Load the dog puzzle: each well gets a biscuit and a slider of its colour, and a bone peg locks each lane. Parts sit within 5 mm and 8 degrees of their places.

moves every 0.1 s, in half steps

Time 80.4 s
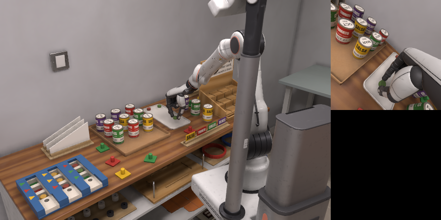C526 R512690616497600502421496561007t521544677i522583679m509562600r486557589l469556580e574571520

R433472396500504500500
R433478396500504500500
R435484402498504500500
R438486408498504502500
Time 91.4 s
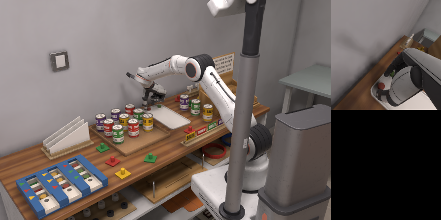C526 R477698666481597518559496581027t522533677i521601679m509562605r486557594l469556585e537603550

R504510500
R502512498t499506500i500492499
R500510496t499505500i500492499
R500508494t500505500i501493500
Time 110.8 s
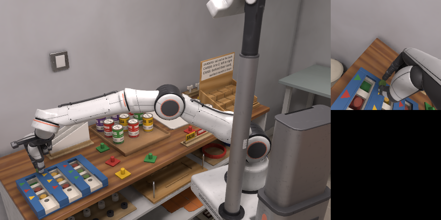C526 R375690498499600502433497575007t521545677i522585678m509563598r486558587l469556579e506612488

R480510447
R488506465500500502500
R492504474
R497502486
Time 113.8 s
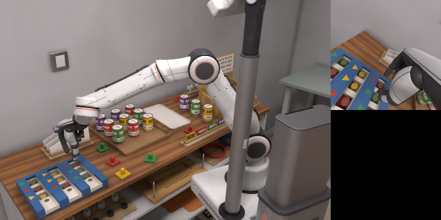C526 R409680513495600503433494574027t521533677i521601679m509562605r486558594l470556584e533583493

R606504563
R604512563502502498500
R604518561
R594526554502500498500
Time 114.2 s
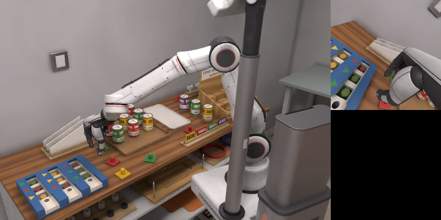C526 R429683525495600504433493574027t521533677i521601679m509562605r486558594l470556584e550574497

R581532549
R563536536
R542536523
R521532511
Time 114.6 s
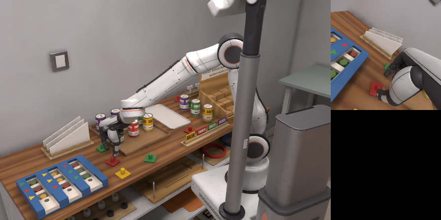C526 R443691533495600505433493574027t521533677i521601679m509562605r486558594l470556584e558571499

R510526505
R506516504
R502504502
hold
hold
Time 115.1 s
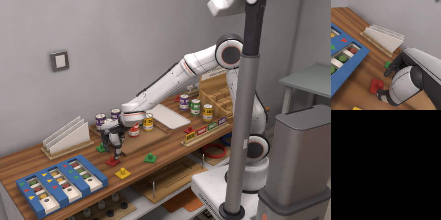C526 R444694534496600505433494574027t521533677i521601679m509562605r486558594l470556584e556572499

hold
R502506500t500506500i500493500
R502512500500502502500
R502516500t500506500i500493500
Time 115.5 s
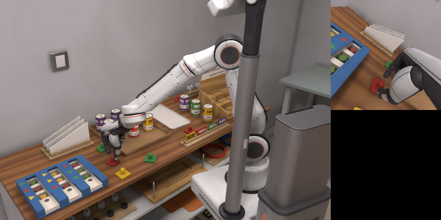C526 R443696534495600505434493575019t521538677i522595679m509562605r486558594l470556584e555572499

R502514500t500505500i500493500
R502512500t500505500i500493500
R502508500t500505500i501492500
R502506500t500505500i501492500
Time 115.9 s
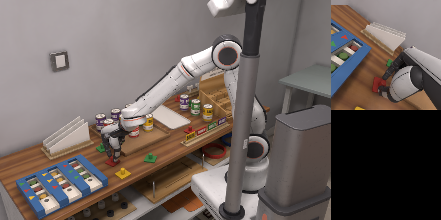C526 R443699534495600505434493575010t522544677i522587679m509562605r486558594l470556584e553573500

Rt500505500i501493500
R504502500t500505500i501493500
Rt500502499i500496499
Rt500505498i501493497m500500498r500500498l500500499
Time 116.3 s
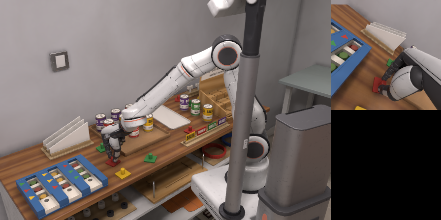C526 R444699534495600505434493575004t522547677i523582680m509562605r486558594l470556584e553573500

Rt500509497i501490496m500499495r500500496l500500496
Rt501511497i502489496r500500496l501500496
Rm500500495r500500496l501501496
R500492502m500500495r500500496l501501496
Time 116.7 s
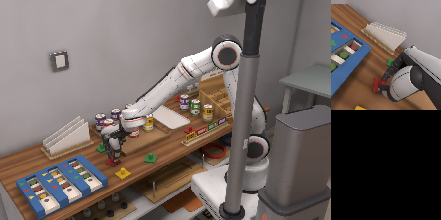C526 R444699534495600505434493575003t521547677i523581678m509562600r486557589l470556580e553573500

R500486500r500501496
R502478498i501490497m500500496r500501496l500501497
R504470494m500500496r500501496l500501497
R501458482500504500500
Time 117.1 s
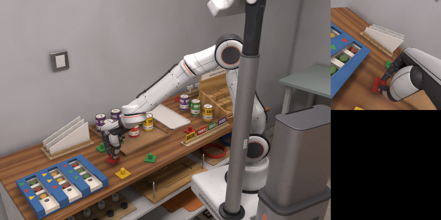C526 R444694533495600505434493575003t521547677i523581678m509562594r486558583l469558575e556572499

R500454464500508500500m500500496r500501496l500501497
R498452432500510500500
R498460408500512498500m500501497r499502498l500501498
R497472390500514498500
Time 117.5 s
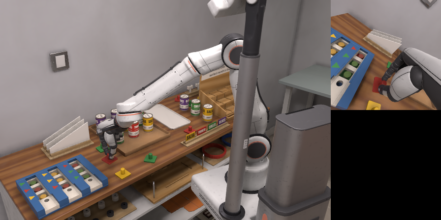C526 R443686520495600506440493580003t521547677i523581678m509563591r486559580l469559573e559571496

R496484384500514498500m500501498r499502499
R496494384498514498500
R496502386498514498500
R497510396498514500500
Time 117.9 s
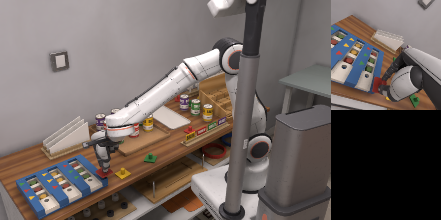C526 R442684492496600507450492586004t521547677i523581678m509564589r485561580l469559572e554573489

R498516414498510500500
R498520438498506498500
R499520456498504498500
R500520476
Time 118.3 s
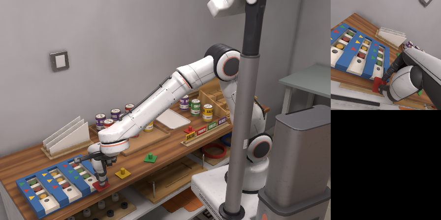C526 R442688481497600507455492589004t521547677i523581678m509564589r485561580l469559572e548576482

R501518488498502500500
hold
R500502500
R502498502
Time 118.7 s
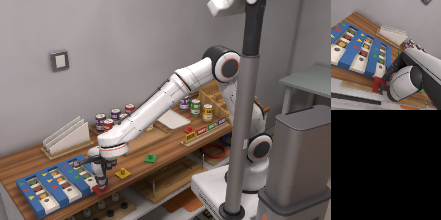C526 R442690479497600507455493589004t521547677i523581678m509564589r485561580l469559572e546577481

hold
R500498504
R493500511498500496500
R485502517497500492500
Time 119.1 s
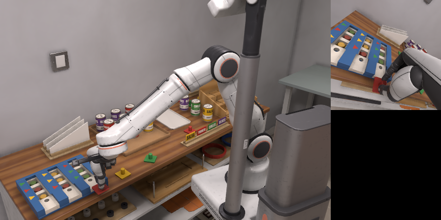C526 R441691480498600506455494589004t521547677i523581678m509564589r485561580l469559572e546577482

R479502523
R478502528
R476502534
R472502536
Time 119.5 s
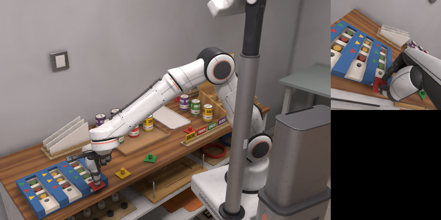C526 R436691485501600505455496589004t521547677i523581678m509564589r485561580l469559572e542579483

R468504538
R467504540
R461500549
R454498557
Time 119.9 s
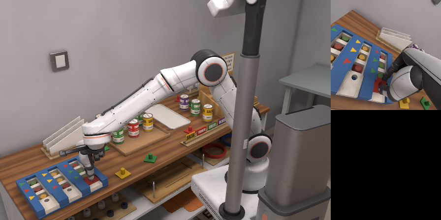C526 R427692496501600505455496589004t521547677i523581678m509564589r485561580l469559572e536581485

R442498570
R435498578
R435498576502500502500
R442498568
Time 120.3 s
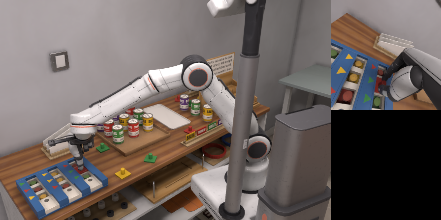C526 R412692512502600505455496589004t521547677i523581678m509564589r485561580l469559572e527587490

R457498551
R468498538
R480498527
R487498519
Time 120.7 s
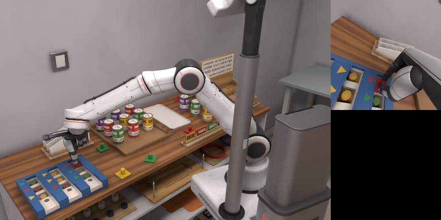C526 R406692519501600505455496589004t522547677i523581678m509564589r485561580l469559572e522591493

R493498509
hold
R502498500
hold
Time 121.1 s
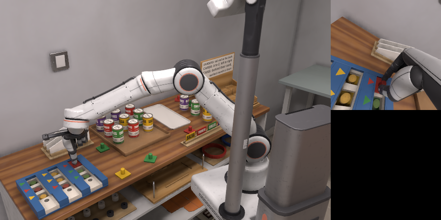C526 R405692520500600506455495589004t521547677i523580678m509564589r485561580l469559572e521592494

Rt501508498i501493498
Rt500503499i500498499
R502496500t500499500i500501500
Rt500499500i500501500
R502496500t500498500i500502500
R502494500t500498500i499502500
R504488500t500495500i499507500m500499502r500499502l500499502
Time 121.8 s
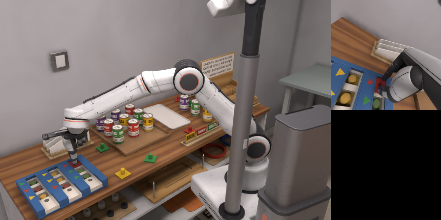C526 R405692520500600506455495589008t521544677i522583678m509564589r485561580l469559572e521592494

R508480499t500490500i499513500m500500503r500498506
R514472501500502500500t500487500i499516500m500498510r500498505l501497507
R530466506500508500500t500492500m500499507r500498509l501499504
R551462513500514500500t500498500m500497507l502497505
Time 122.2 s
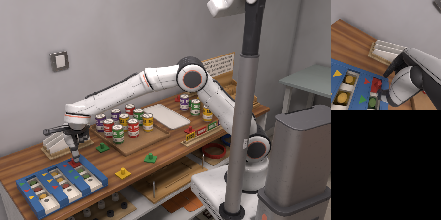C526 R408687521500600506457495590027t521532677i521599678m509562597r486558587l469556578e525589494

R579464519500520500500m499498505r500499507l501498504
R602470523500524500500m499499505r500500503l501498504
R614480527500526500500r500500502
R618488528502528500500m500501502l501501502
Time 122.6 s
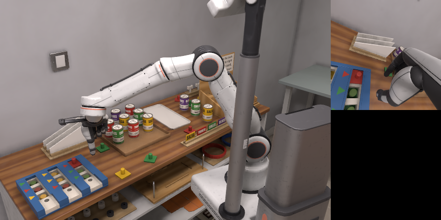C526 R425681525500600506471495595026t521533677i521601679m509560602r486557593l470554582e539579495

R618494528502528498500m500501502
R616498528500526498500m500501502
R620504528500528498500m500502502l500501501
R620510528502528498500
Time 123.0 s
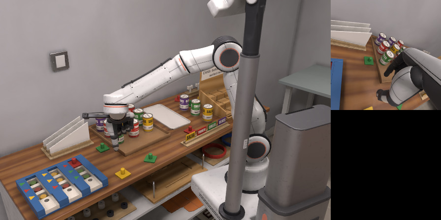C526 R453680532499600506493494600027t521533677i521601679m509561605r486557594l470555584e554572496

R618516528502528498500m500501501
R614524529500528498500
R600532523500526498500
R581538519502522498500
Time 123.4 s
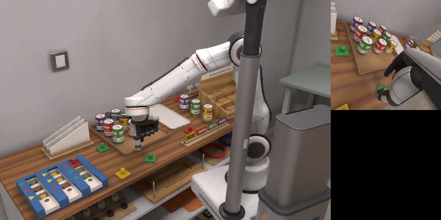C526 R477685537500600506513494599027t521533677i521601679m509562605r486557594l470556585e566569497

R555540512502516496500
R535538508500510496500
R516530505500506498500
R508522503
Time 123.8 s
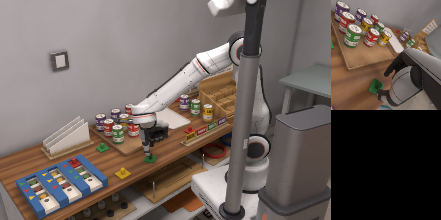C526 R485693539501600507521493597027t521533677i521601679m509562605r486557594l470556585e565569497

R504510502
hold
R502498500
hold
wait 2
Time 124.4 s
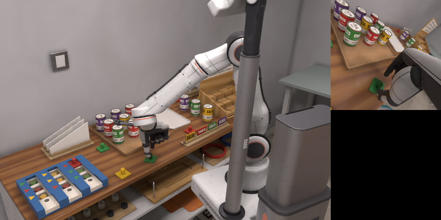C526 R485694539502600507522493597027t521533677i521601679m509562605r486557594l470556585e564569497

R504506502t500506500i500493500
R504514502
R504516500t500505500i500493500
R502514500t500505500i500493500
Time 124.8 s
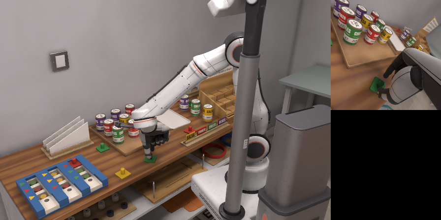C526 R486697540502600507522493597019t521538677i522595679m509562605r486557594l470556585e563570497

R502512500t500504500i500493500
R502510500t500505500i500492500
R502508500t500505500i501492500
Rt500505500i501492500
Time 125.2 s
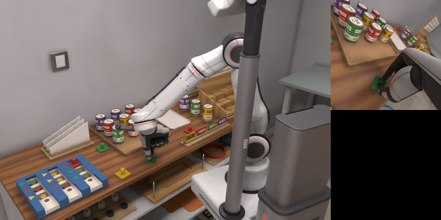C526 R486699539502600507522493597008t521544677i522585679m509562605r486557594l470556585e561570497

R502500502t500505500i501492500
Rt500505500
R502500500t500504499i501495498m500500499
Rt500508497i501492496m500500496r500500497l500500497
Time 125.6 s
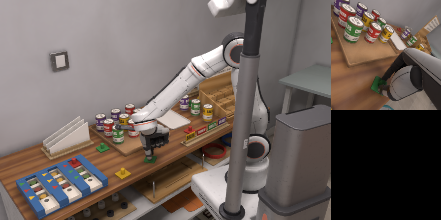C526 R486699539502600507522493597004t521546677i523581679m509562605r486557593l470556584e561570497

Rt501511496i502488495m500499495r500500496l501500496
Ri502489496m500500495r500500496l501501496
R502494502m500500495r500500496l501501496
R502486500m500500496r500500496
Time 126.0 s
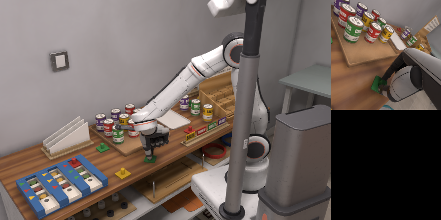C526 R486699540502600507521493597003t521547676i523580678m509562599r486557589l470557580e561570497

R500476498m500500496r500501496l501501497
R498468494500498500500m500500496r500501496l500501497
R489456483500488500500
R476448466500478500500m500500496r500501496l500501497
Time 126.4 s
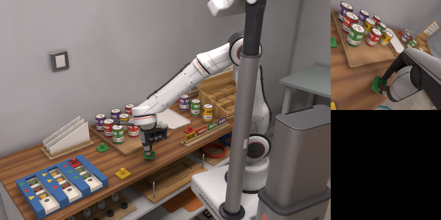C526 R484691537501600507516493599003t521547676i523580678m509562594r486558584l469558576e566569497

R458446439500468500500
R440454416500460500500m500501496r500501497l500501497
R432466404500456500500r499502498
R427476401498456500500
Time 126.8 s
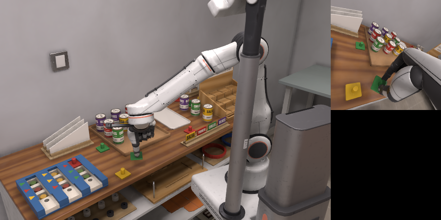C526 R470682518500600508486492599003t521547676i523580678m509563590r486560580l469559572e569568495

R427488401498456500500
R427496399498456502500
R429502398496456502500
R427508401496456502500
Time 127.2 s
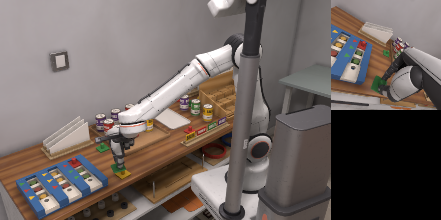C526 R454682496498600507455492589003t521547676i523580678m509563590r486560580l469559572e563570491

R434516410498460502500
R445522421498464502500
R458526441496472502500
R471528462496480502500
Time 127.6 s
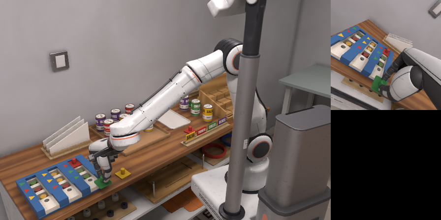C526 R443687481496600507435493576003t521547676i523580678m509563590r486560580l469559572e556572486

R487526481
R495520492
R500512500
R500504502
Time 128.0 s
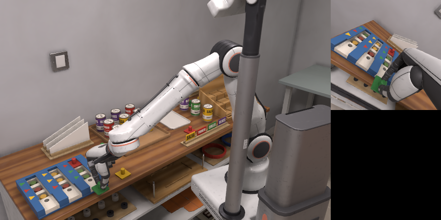C526 R442691479495600506434493575003t521547676i523580678m509563590r486560580l469559572e553573485

hold
hold
R495502512496504498500
R489504523496506494500
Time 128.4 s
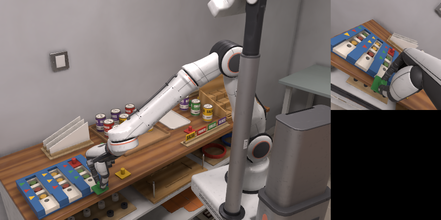C526 R441691480496600504435495576003t521547676i523580678m509563590r486560580l469559572e552574485

R482504529
R478502530498502498500
R476502532
R472502536
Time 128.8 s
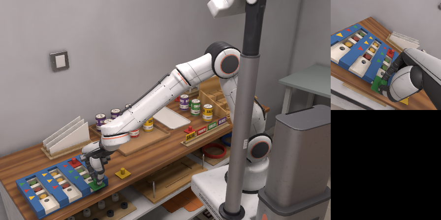C526 R436692487499600503436497577003t521547676i523580678m509563590r486560580l469559572e548575486

R468502538
R467502540t502510497i501490497m500501499r500501499
R461502547
R454500555
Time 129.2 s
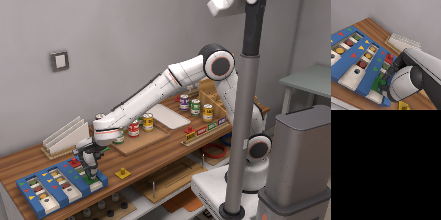C526 R427693496499600502436497577004t522547676i523580678m509564589r486561579l469559572e543577488

R450498561
R448498562502500502500
R457498551
R468498538
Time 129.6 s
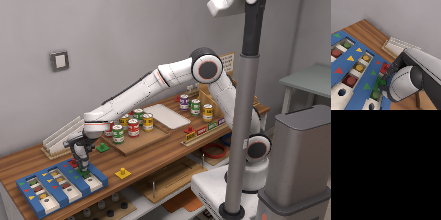C526 R416693508499600503436497577004t522547676i523580678m509564589r486561579l469559572e535581492

R480498527
R487498519
R495498510
hold
